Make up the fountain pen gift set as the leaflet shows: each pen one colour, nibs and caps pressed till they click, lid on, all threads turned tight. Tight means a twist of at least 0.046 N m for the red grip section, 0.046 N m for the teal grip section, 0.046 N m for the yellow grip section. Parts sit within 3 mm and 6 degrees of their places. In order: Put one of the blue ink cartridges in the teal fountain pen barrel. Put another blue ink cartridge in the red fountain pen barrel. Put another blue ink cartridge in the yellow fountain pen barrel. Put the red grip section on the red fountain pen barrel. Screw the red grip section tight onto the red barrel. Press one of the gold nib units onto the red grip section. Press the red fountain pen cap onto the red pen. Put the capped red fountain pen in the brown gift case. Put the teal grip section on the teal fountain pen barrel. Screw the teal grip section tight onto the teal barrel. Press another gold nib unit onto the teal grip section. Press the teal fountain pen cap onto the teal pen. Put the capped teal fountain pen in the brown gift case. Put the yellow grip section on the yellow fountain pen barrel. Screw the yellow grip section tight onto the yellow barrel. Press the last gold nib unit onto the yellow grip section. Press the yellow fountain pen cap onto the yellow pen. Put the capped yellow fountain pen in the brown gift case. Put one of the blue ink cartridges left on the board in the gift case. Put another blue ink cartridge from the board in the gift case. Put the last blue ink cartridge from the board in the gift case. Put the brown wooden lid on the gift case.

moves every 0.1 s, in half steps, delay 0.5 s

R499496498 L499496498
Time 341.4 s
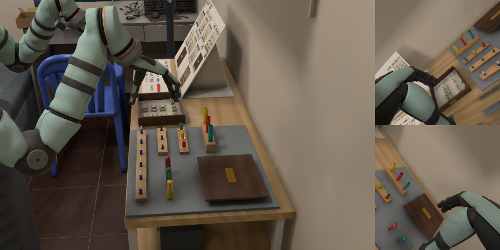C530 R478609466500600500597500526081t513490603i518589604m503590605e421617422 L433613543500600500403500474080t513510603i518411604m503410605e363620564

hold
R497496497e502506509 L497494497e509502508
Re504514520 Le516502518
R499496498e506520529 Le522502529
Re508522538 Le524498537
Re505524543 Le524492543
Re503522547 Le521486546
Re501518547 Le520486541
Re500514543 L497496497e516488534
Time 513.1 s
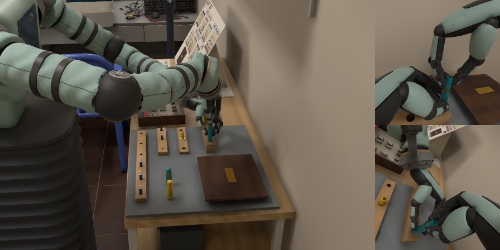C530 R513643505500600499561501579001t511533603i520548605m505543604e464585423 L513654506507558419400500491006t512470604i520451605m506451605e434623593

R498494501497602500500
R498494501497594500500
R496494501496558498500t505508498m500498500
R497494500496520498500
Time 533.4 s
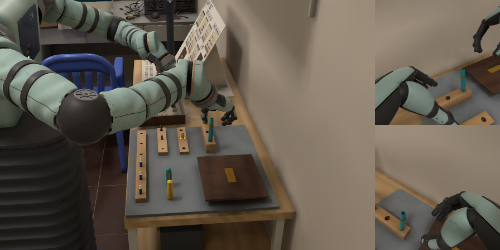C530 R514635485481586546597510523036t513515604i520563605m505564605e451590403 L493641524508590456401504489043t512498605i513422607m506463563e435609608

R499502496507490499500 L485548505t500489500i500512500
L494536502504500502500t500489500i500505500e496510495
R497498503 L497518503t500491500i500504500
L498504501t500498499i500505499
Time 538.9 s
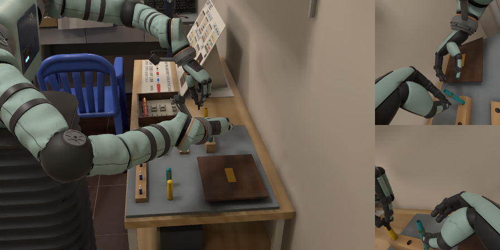C530 R514644498491547588600500510030t513518604i520560605m505561606e445609406 L508633508505600497425506566000t513468604i514455605m506462553e452592588

Lt501493498i501508497
Li501507497
Lt501494498
R498496501504500505500t500504500i500495500m500494499e511484501 L503502497501500504500i501506498
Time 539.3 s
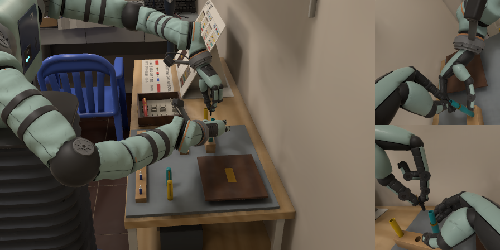C530 R513648503491547588600500510030t513518604i520560605m505561606e445614409 L513634505504600496435506576000t513468604i514455605m506462553e453593584

R502498499510502512500e518472500 L509506492505500512500t501493498
R505498496509502511500 L509508492505500512500t501490497i501509497
R502496496505502503500t500503500i500495500m500495500e507492502 L505508496502500506500t501491497i502509496
Ri500495500m500496500e504496502 L497506500503500500500i502509497
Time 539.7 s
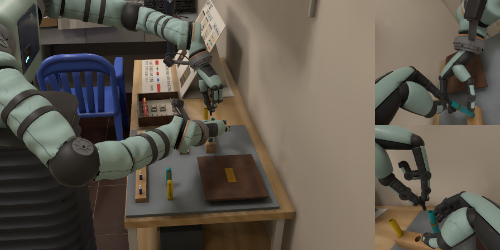C530 R513648503491547588600500510030t513518604i520560605m505561606e445614409 L513634505504600495435506576000t513469604i514455605m506462553e453593584

R495494504500500500500t500503500i500495500m500496500 L493506501503500497500t501494498i501506498
Rt500503500i500495500m500495500 L494506502t500495498m500500501
R495496504t500503500i500495500 Lt500496499i500505498
Rt500503500i500495500m500495500 L498500501t500497499i500504499m500501502
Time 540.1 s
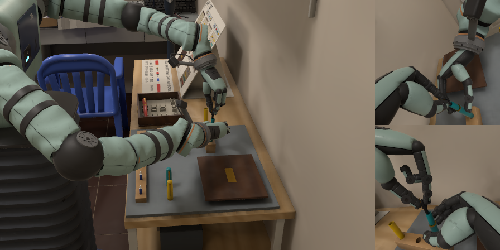C530 R514648503489541590599506509021t513522604i520556605m505555605e447610409 L515636503497600498435500576000t514468604i514455605m506462553e455592579

Rt499503500i500495500m500499500 Lm500501503
Rt499502501i500499500 Lt501496499
Rt500505499i499497499m500497499 L496498501t501497499i501502499m500500502
Rt501511496i498494497m500494497 Li500502499m500500502
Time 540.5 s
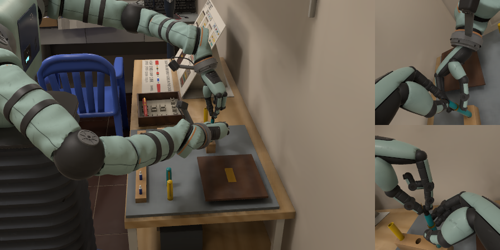C530 R514648503490541591599506509013t513525604i520550605m505550605e447610409 L515639503498600500435499576000t513468604i514455605m506462553e454593579

Rt502515494i498491496m500491496 Lt500498499i500501499m500500502
Lt500497499i500503499
Rt502515495i498491497m499491496 Lt501493498i501506498
Lm500500499
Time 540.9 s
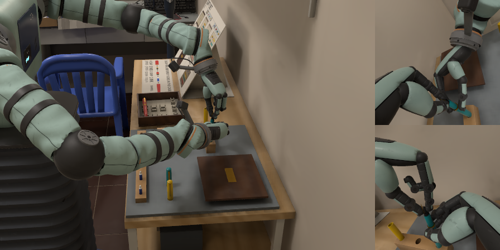C530 R514648503490541591599506509010t513526605i521548606m505549606e447610409 L515639503498600500435499576000t513469604i514455606m506463556e454593579

L496498501502500496500t500498499i500502499
L492498499503502492500t500501500i500499500m500500499
Lt500502500i500498500m500500501
Lt500503500i500498500m500500501
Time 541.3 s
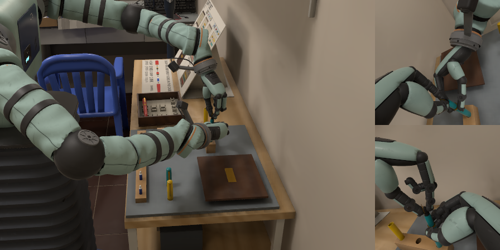C530 R514648503490541591599506509007t513528604i520546605m506547605e447610409 L515639503498600500435499576000t514469604i514455605m506463558e454593579

Lt500503500i499497500
hold
Lt500501500
Li500497500m500500501
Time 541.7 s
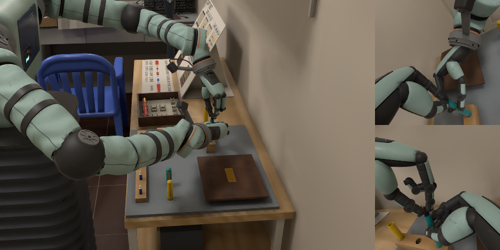C530 R514648503490541591599506509007t513527604i520546605m505547605e447610409 L514639503502600501436500577000t513470604i514454605m506463557e454593579

Lm500500502
hold
Lt499499500i500502500m500500503
Lt499497500i500504500
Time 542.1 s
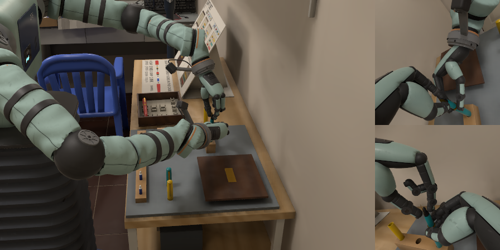C530 R514648503490541591599506509007t513527604i520546605m505547605e447610409 L514639503502600501436500577002t513473604i513451605m506463558e454593579

hold
Lt500497500
Lt500499500i500502499
Lt501495499i501507498m500500499
Li501506498m500500498
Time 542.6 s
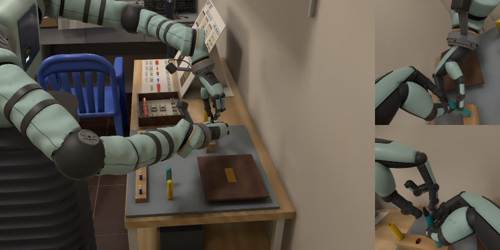C530 R514648503490541591599506509007t513527604i520546605m505547605e447610409 L514639503502600501436500577003t513472604i513450605m506463561e454593579

Lt501495498m500500497
Lt501494498i501506498
Lt501493498m500500497
Rt503516495m500493497 Lt501492497i502508497
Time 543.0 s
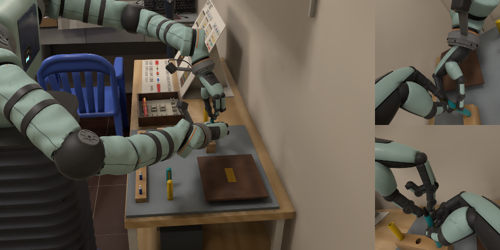C530 R514648503490541591599506509007t513527604i520546605m505547605e447610409 L514639503502600501436500577000t513470604i514453605m506463562e454593579

Lm500500497
Lt501491497i501508497
Lm500500498
Lm500500498
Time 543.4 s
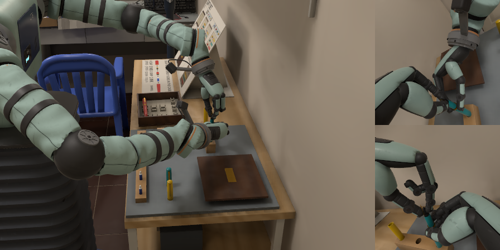C530 R514648503490541591599506509007t513527604i520546605m505547605e447610409 L514639503502600501436500577000t513469604i514455605m506463559e454593579

hold
L498500501m500500498
L498504501
L496506501i502509496m500499498
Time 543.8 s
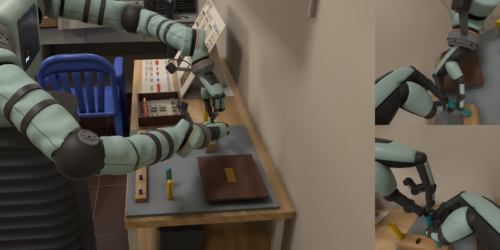C530 R514648503490541591599506509007t513527604i520546605m506547605e447610409 L514639503502600501436500577000t513468603i514455605m506463556e454593579

L496510501t502489497i502511496
L497512503t502489496
L497514503t502494498i501505498m500500501
L498516504t502496499i500504499m500501503
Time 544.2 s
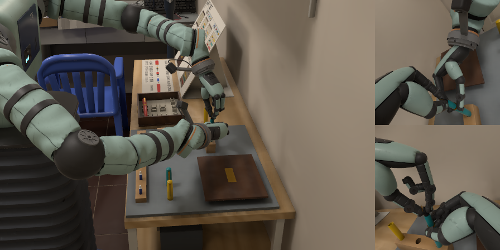C530 R514648503490541591599506509007t513528604i520546606m506547605e447610409 L514639503502600501436500577000t513468604i514455605m506463554e454593579

hold
Lt502494499m500501503
Li501507497
Rt502512496i499494498m499494498 L494502500i501505498
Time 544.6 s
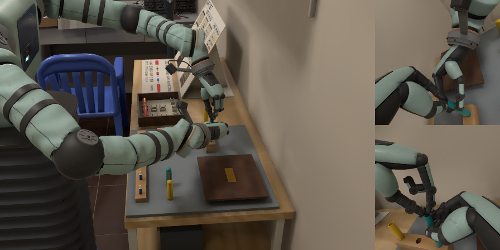C530 R514648503490541591599506509007t513528604i520546606m506547605e447610409 L514639503502600501436501577000t512468604i514456605m506462552e454594579

R497494500t501504499i500498499m500498499 Lt501498499i500502499m500500499
Rt500499500i500501500m500501500 L497500500t501501500i500499501
R497494500t500499500i500502500m500502500 L497496500t501502500i500498500
Rt500499500i500502500m500502500 L496494501t501502500i500498500
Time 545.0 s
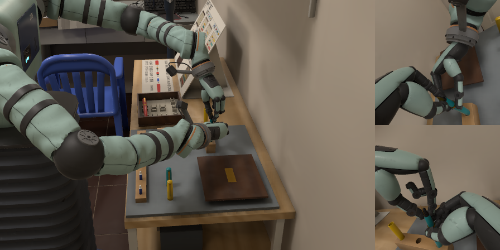C530 R514648503490541591599506509007t513527604i520546605m506547605e447610409 L514641504502600501436500577000t511469604i514454605m506463556e454594579

R496494498t500498500i500503500m500503500 L496492501t501503500i500497500
R496492495t501495500i500507500m500507500 L497490500t500506500i499493500m500500501
R500482482t501490500i500513500m500512500 L497490500t500512500i499488500m500500504
R498470464496498498500t500486500i500517500m500516500 L497486503t500509501
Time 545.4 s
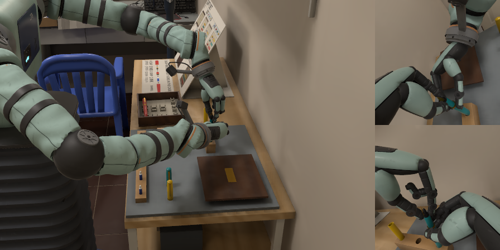C530 R514648503490541591599506509010t512525605i520547606m506548605e447610409 L514641503502600501436500577000t511470604i514453606m506463555e454594579

R485462449484494493500t500489500i500514500m500513500 L495468504t501506500m500500504
R471460441467488486500t500495500 L489452512m500501503
R449468446452480481500 L471456546500502500500
R435476455439476475500 L451472579498506501500m499500502
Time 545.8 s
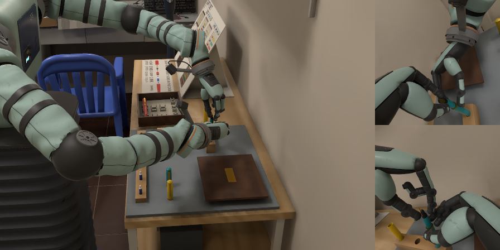C530 R515647500490541591599506508021t513521605i520554606m506555605e446609407 L514640503502600501436500577008t512476604i513447605m506463556e454593579

R432482458435476474500 L443482596498508501500
R434492457435476474500 L443486596500508503500
R439514450438476474500 L450488583500508503500
R445530445444478477500 L458492568500506503500
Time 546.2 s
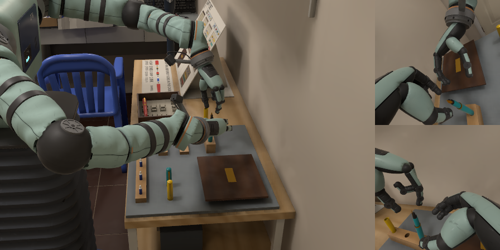C530 R509640487487562578599499517044t513511605i520567606m506567605e444595396 L511632508502600501436500577017t512482604i513440605m506464561e454590586

R454536447453482482500 L468494551500504503500
R461534454461484486500 L477494538500504503500
R470528465468488488500 L487496522
R479518476477492491500
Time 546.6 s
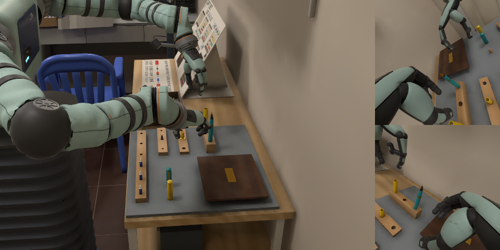C530 R495641476493593537593493536044t513511605i520568606m506568605e438585389 L500629528502600500441501580017t512482604i513440605m505464562e444589607

R487510488489496496500
R495502497496498498500
hold
hold
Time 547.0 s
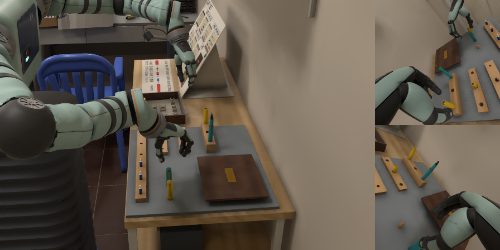C530 R487649465502600507587494548044t513511605i520568606m506568605e434584386 L495628536501600500443501582017t512482604i513440605m505464562e439588615

Lt500501500i500498500m500500501
Lt500507501i501491501m500499510
Lt500517501i502482501m499491527
Lt500524500i504479500m499467540
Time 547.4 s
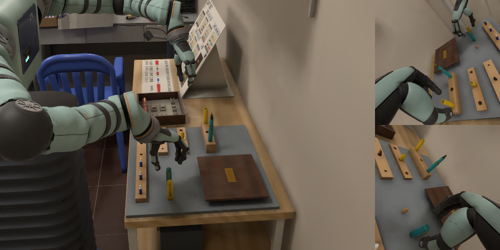C530 R485650463504600502586496550044t513511605i520568606m506568605e434584386 L495628536501600500443500582017t512482604i513440605m505464562e439588615

Lt500523498i505481498m500450533
Li506488498m501459517
Li504493498m502473503
hold
hold
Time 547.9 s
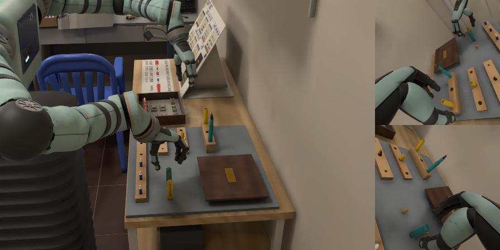C530 R485650463504600502586496550044t513511605i520568606m506568605e434584386 L495628536501600500443500582043t512496606i515423607m504456588e439588615

Lm500498500
Lm500499500
hold
hold
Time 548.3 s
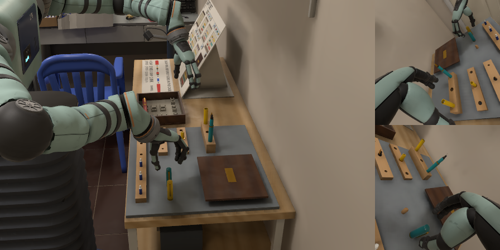C530 R485650463504600502586496550044t513511605i520568606m506568605e434584386 L495628536501600500443500582080t512510603i520412605m505413605e439588615

R497504500t500506500i500495500m500495500
R497512500
R497514500i500495500m500495500
R499514498t500505500i500494500m500495500
R499512498t500505500i500494500m500495500
R498510501t500505500i500494500m500495500
R498508501t500505500i500494500m500495500
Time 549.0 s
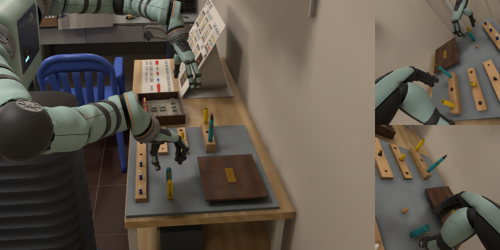C530 R485652463504600502586496550040t513513605i520566606m506566605e434585386 L495628536501600500443500582080t512511603i520413605m505411605e439588615

R497506500501500502500t500506500i500494500m500495500
Ri500494500m500495500
Rt499506500i500494500m500494500
R498498501t499506500i500494500m500494500
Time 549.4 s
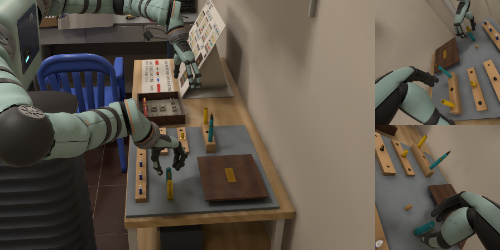C530 R485655462504600502586496550027t513519605i520559606m506560605e434587386 L495628536501600500443500582080t512511603i520413605m505411605e439588615

Rt500506500i500493500m500494500
Rt500503500i500496500m500494500
Rt500504499i499497499m500499499
Rt501509497i498495498m499497498
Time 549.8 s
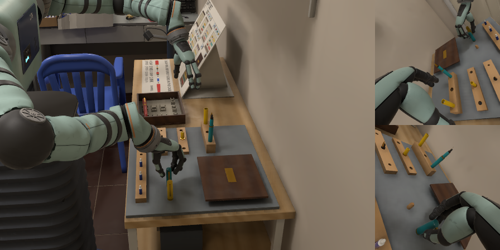C530 R485657462503600502586496550015t513525605i520552606m506554605e434588386 L495628536501600500443500582080t512511603i520413605m505411605e439588615

Rt502515495i498493497m499496497
Rt502517494i498492497m499493497
hold
Ri498492497
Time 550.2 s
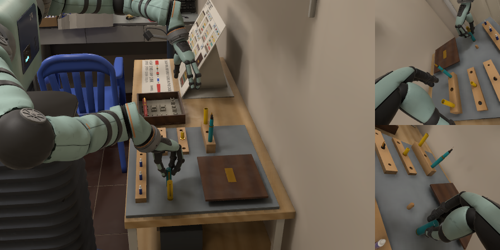C530 R485657463503600502586496550008t512528606i521547607m506548606e434588386 L495628536501600500443500582080t512511603i520413605m505411605e439588615

hold
hold
R497474500 Lt500490502i500505501m500505500
R498450501 Lt500484502i500511501m500511500
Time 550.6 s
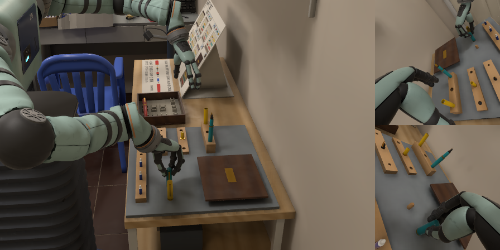C530 R485657463503600502586496550005t512530605i520547606m505548605e434588386 L495628536501600500443500582080t512511603i520413605m505411605e439588615

R500430503499502498500 Lt500485501i500511500m500512500
R505416509500506500500 Lt500489500m500512500
R519418534500524500500e539474527 Lt500492500i500506499m500512500
R535428559500544500500e574494558 Lt500496500i500503500m500505500
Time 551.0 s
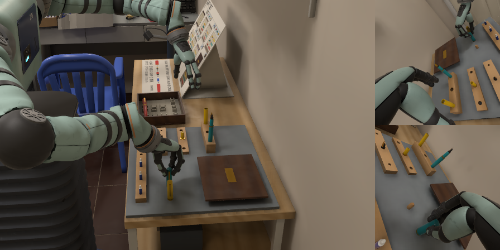C530 R485655462503600502586496550005t512530605i521547606m505548605e434587386 L495628536501600500443500582080t512509603i520414605m505411605e439588615

R548438577501556502500 Lt500496500i500504500m500505500
R553446586501562502500 Li500504500m500503500
R551450588500564500500
R550452586499562498500 Li500501500
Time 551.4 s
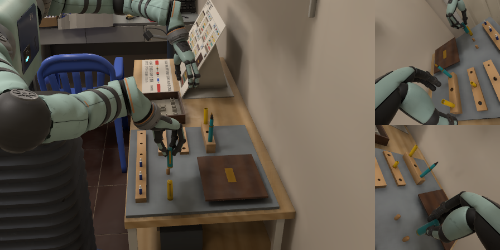C530 R487638466504600502590496542005t512530605i521547606m505548605e437579388 L495628536501600500443500582054t512493605i520426605m505426605e439588615

R545454580499558498500 Lt501493499i500502500m500504499
R538464572499552498500 Lt500499500i500501500m500501500
R534486561500544497500 Lt501493499i500505499m500504499
R528508548502536499500 Lt500503500i500501500m500499500
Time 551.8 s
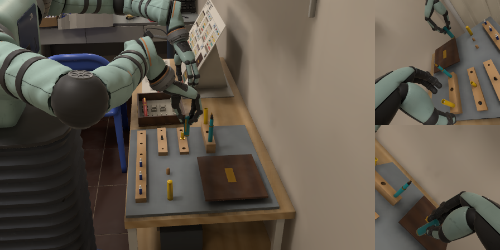C530 R499627483503600502600497498005t512530605i521547606m505548605e458578410 L495628536501600500443500582046t512490605i520431606m505431605e439588615

R521518534500528500500
R515518524502520499500t501514495i498491496
R506510510500510497500
hold
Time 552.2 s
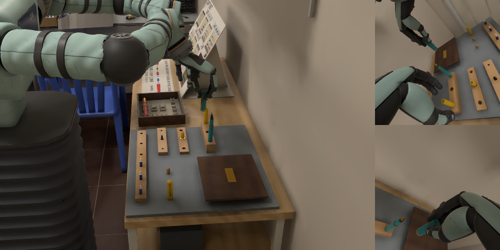C530 R509620499503600500591497459005t512530605i521547606m505548605e468571436 L495628537501600500443500582040t513486604i520433605m505434605e439588615

Lm500499500
Rt502512496i498492497m500495497
Rt502510497i498493498m500496498
hold
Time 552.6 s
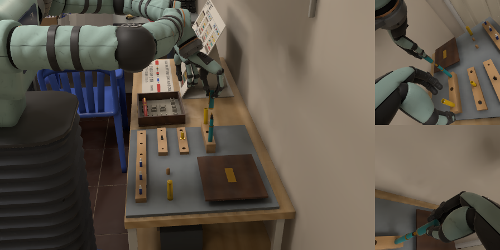C530 R513624505503600499584497445005t512530605i521547606m505548605e469572447 L495628537501600500443500582043t513488604i520433606m505433605e439588615

hold
L499498496
hold
hold
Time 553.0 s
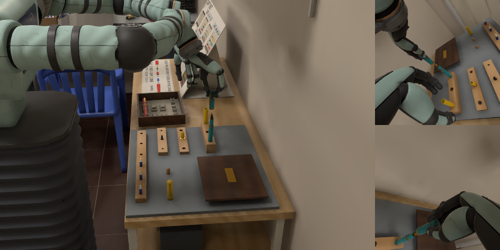C530 R513624505503600499584497445005t511530605i521547606m505548605e469572447 L495628536501600500443500582043t513489604i520433606m505432605e439588615

L497496500
hold
R499500493506500500500
R501506483513500500500
